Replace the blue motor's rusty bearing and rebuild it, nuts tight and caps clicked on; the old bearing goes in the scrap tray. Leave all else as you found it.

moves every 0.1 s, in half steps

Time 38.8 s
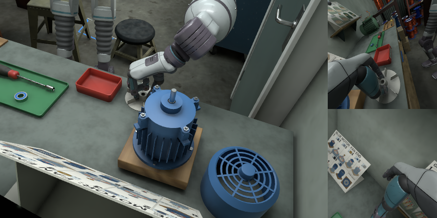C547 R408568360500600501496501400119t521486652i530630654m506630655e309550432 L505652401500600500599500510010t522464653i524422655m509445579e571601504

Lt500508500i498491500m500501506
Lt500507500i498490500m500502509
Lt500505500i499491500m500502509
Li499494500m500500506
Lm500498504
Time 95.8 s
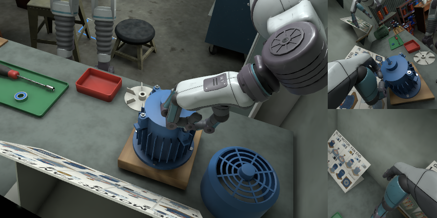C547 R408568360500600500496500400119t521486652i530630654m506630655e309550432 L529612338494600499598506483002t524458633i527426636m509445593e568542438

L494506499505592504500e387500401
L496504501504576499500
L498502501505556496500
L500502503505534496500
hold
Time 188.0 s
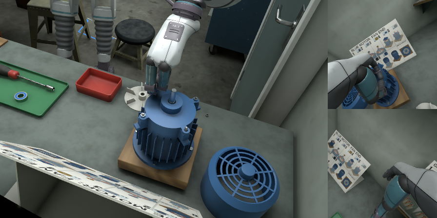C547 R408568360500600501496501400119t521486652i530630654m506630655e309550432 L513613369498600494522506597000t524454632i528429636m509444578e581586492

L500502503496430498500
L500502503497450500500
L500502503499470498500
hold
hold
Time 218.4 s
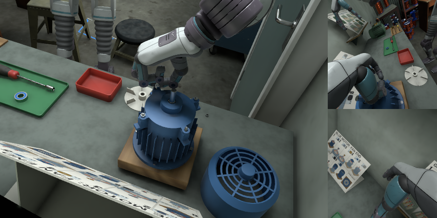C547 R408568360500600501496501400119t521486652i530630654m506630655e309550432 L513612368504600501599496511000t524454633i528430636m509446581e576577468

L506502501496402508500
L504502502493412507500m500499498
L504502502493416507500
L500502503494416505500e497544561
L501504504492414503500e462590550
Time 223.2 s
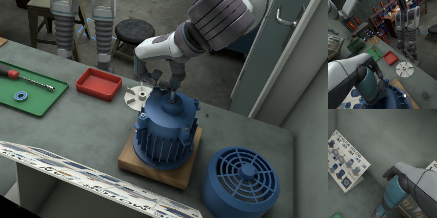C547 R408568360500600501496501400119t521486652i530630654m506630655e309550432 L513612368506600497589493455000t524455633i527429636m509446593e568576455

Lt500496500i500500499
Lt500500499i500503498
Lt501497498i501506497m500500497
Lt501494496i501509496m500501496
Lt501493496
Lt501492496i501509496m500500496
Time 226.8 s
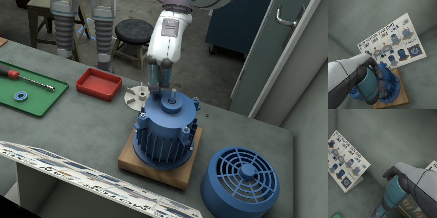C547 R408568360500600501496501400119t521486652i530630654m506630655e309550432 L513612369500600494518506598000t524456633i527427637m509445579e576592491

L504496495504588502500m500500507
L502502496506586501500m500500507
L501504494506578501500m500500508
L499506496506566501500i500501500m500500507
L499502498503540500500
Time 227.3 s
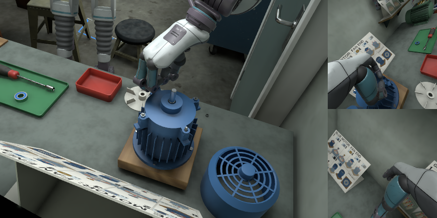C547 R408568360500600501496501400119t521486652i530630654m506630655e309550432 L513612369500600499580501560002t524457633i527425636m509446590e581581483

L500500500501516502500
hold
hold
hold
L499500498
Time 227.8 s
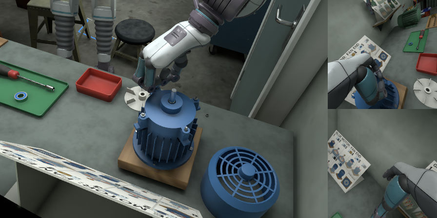C547 R408568360500600501496501400119t521486652i530630654m506630655e309550432 L513612369499600499584501555001t524457633i527426636m509445592e580581481

hold
hold
hold
L500502500t500497500i500503500
Lt500495500i500505500
L499502498i501505500
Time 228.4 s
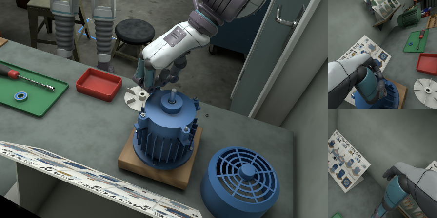C547 R408568360500600501496501400119t521486652i530630654m506630655e309550432 L513613369499600500584501555000t524454633i527429636m509445592e580581481

Lt500496500i500502500
L500502500t500500499i500502499
L500502500500498500500t501497498i501505497m500500498
L500502500500494500500t501495497i502507496m500501496
L501500502498484501500t501493497i502508496
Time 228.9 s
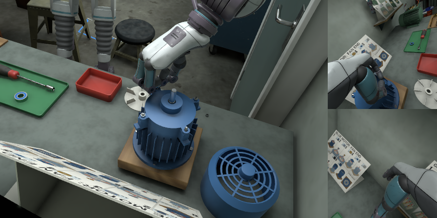C547 R408568360500600501496501400119t521486652i530630654m506630655e309550432 L513613368499600499582501558000t524454633i528430636m509446589e580581481

L501500502497456502500m500500496
L501500504497430502500m500500496e508518549
L499500506494418502500m500500496e483550549
L499500506494414502500m500500496
L498500504494426502500e466554522
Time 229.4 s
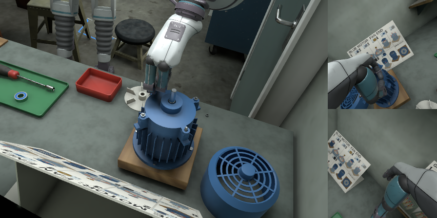C547 R408568360500600501496501400119t521486652i530630654m506630655e309550432 L513612369497600495528506596000t524454633i528429636m509446583e579589491

L498500504494442499500m500500496
L497500502496460498500
L497498502499476498500
L497498502500486497500m500499498
L497498502500488497500
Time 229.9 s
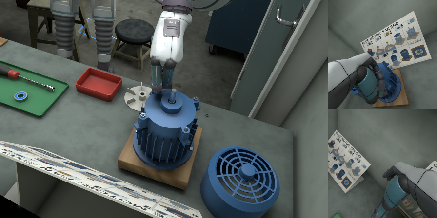C547 R408568360500600501496501400119t521486652i530630654m506630655e309550432 L513612369500600492500508600000t524454633i528429636m509445579e572597492

L497498502499488498500
L497498502499490498500
L497498502500494500500
L498500501500496500500
hold
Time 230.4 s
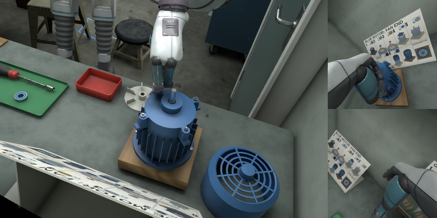C547 R408568360500600501496501400119t521486652i530630654m506630655e309550432 L513612369500600492493508599000t524454633i528429636m509445579e570599491

hold
L498500501500498500500
L498500501500496500500
L498498501
L498498501500498500500
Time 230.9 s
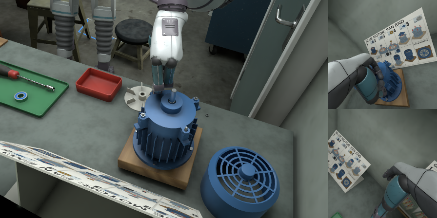C547 R408568360500600501496501400119t521486652i530630654m506630655e309550432 L513612369500600492491508599000t524454633i528429636m509445579e570599491

L498498501500496500500
L498498501
L498496501500496500500
L498496501500496500500
L498492501500494500500
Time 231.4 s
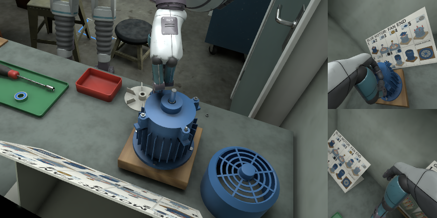C547 R408568360500600501496501400119t521486652i530630654m506630655e309550432 L513611369501600492487508599000t524454633i528429636m509445579e569600490

L500490500499492498500
L500488500499492498500
L500490500500494500500
L500494500
hold
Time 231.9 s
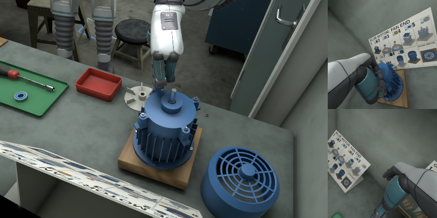C547 R408568360500600501496501400119t521486652i530630654m506630655e309550432 L513609369501600491482509598000t524454633i528429636m509445579e568601488

hold
L502482503
L504466509502502499500
L513470525502506499500
L524492544503508500500
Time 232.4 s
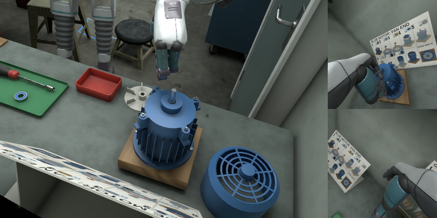C547 R408568360500600501496501400119t521486652i530630654m506630655e309550432 L515604373502600492485508599000t524454633i528429636m509445579e570598489

L533522563503512500500
L537548572503516500500
L536568570504518502500
L532580561506520501500
L526588550506522501500
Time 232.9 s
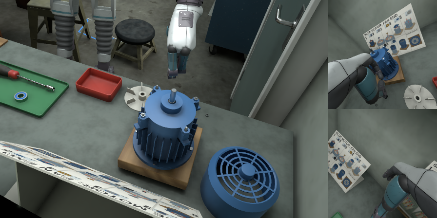C547 R408568360500600501496500400119t521486652i530630654m506630655e309550432 L524620391500600496502504600000t524454633i528429636m509445579e581592514

L523594542506522501500
L520598535506520501500
L514600527504518499500
L510600517503514500500
L505594511503512500500t503493497i501508495m500499500
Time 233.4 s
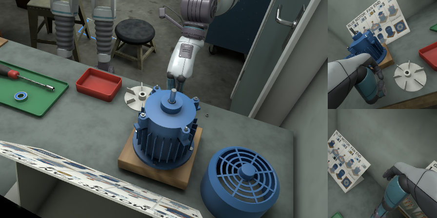C547 R408568360500600501496501400119t521486652i530630654m506630655e309550432 L528646398500600500518500598000t524454633i528429636m509445579e582589527

L504576505
L500558503500504500500
L500540503
L500524500
L500512500
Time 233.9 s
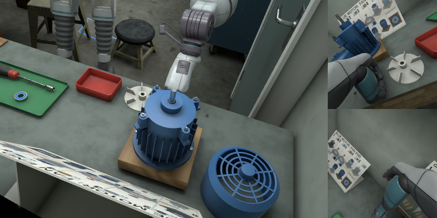C547 R408568360500600500496500400119t521486652i530630654m506630655e309550432 L528658399500600500522500598000t525455634i528430635m509444579e580593529

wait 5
L500504500t500496498i500504498
L500502500t500501500i500501500
Li500499500
hold
Lt500501500i500498500
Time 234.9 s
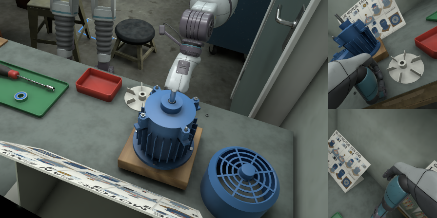C547 R408568360500600501496501400119t521486652i530630654m506630655e309550432 L528658399500600500521500598000t525456633i528430635m509444579e580593529

Lt500502500i500498500
Lt500504500i500496500
hold
Lt500503500i499497500
Li499498501
L500496500i500499501
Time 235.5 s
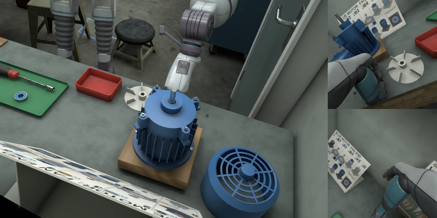C547 R408568360500600501496501400119t521486652i530630654m506630655e309550432 L528658399500600500521500598005t525460633i527425635m509444579e580593529

L500480500500498500500t500499500i500500501
L500458497500494500500t500498500m500501503
L503434488502476499500m500501507
L504418475503454500500t499499500m500500507
L504416465503438500500m500500508
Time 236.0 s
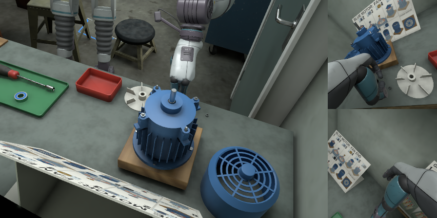C547 R408568360500600501496501400119t521486652i530630654m506630655e309550432 L529642395499600501497499600003t525458633i527425635m509445586e578596527

L505422459504430499500m500500507
L506430456503428498500m500501506
L507434455503428498500
L507438455506428498500
L506440456504432499500
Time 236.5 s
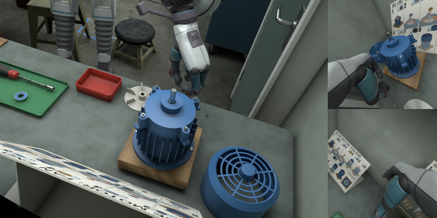C547 R408568360500600501496501400119t521486652i530630654m506630655e309550432 L531624384496600502436496577002t524458633i527425635m509446593e561611505

L501458470503452498500
L500478483503474498500
L500488490502484499500
L503486490502486499500
L503488490502486499500
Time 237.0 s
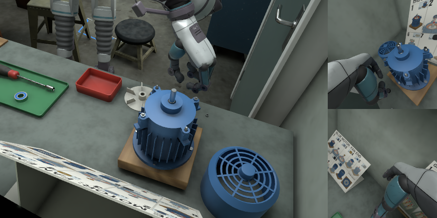C547 R408568360500600501496501400119t521486652i530630654m506630655e309550432 L531618380496600503420495560002t524458633i527425635m509446593e553614490

L502490489502486499500
L500490490502488499500
L498484487500488500500e515478472
L494480482498488501500e570430467
L502484489500486500500e611386467
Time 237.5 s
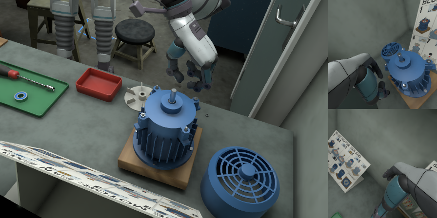C547 R408568360500600501496500400119t521486652i530630654m506630655e309550432 L530614376496600502413495550002t524458633i527425635m509446593e558608482

L510488493503482500500e605378464
L509482486502478503500e578384454
L506474478501474504500e560382447
L505470476500474503500e547384446
L505470476501474502500e534394448
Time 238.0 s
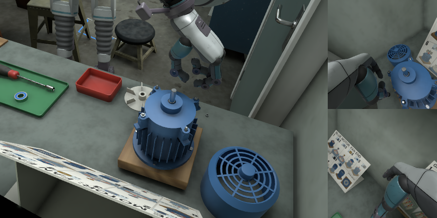C547 R408568360500600501496501400119t521486652i530630654m506630655e309550432 L532609372495600501405495529002t524458633i527425635m509446593e578576470

L507474473502476503500e520410449
L508474467501476504500e509424454
L507484475500484503500e502452469
Le501480487
hold
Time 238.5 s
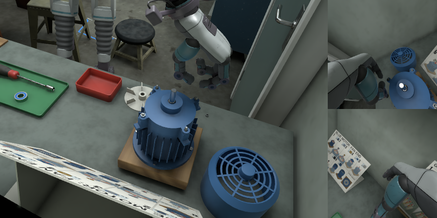C547 R408568360500600501496501400119t521486652i530630654m506630655e309550432 L534605366493600501401493515002t524458633i527425635m509446593e580560460

hold
hold
L500500500
hold
hold
hold
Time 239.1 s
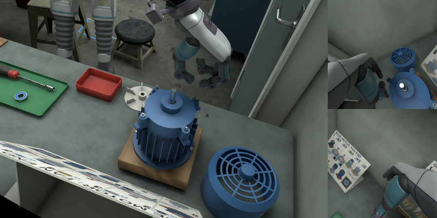C547 R408568360500600501496501400119t521486652i530630654m506630655e309550432 L534605366493600501401493516002t524458633i527425635m509446593e580560460

L500502497500514500500
L503506493499530498500
L505510489498548497500
L505512486498564497500
L507512485498576497500
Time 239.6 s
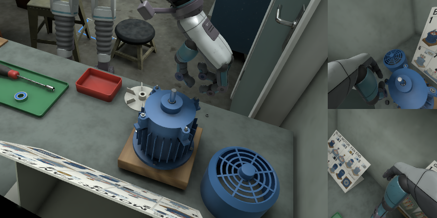C547 R408568360500600501496501400119t521486652i530630654m506630655e309550432 L535607364496600502412496547002t524458633i527425635m509446593e585556466

L506512488495584496500e544456564
L504514492492586499500e546452570
L504510495491584501500e541452571
L503514500491584501500
L503506498491582501500
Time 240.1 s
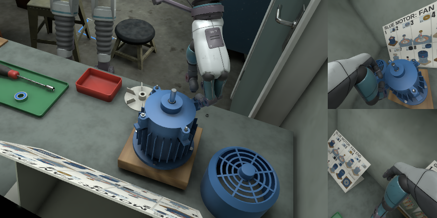C547 R408568360500600500496500400119t521486652i530630654m506630655e309550432 L536609361501600499471501596002t524458633i527425635m509446593e595545482

L503512500494572502500
L502510499494558505500
L502512499495538504500
L502516499497520502500
hold
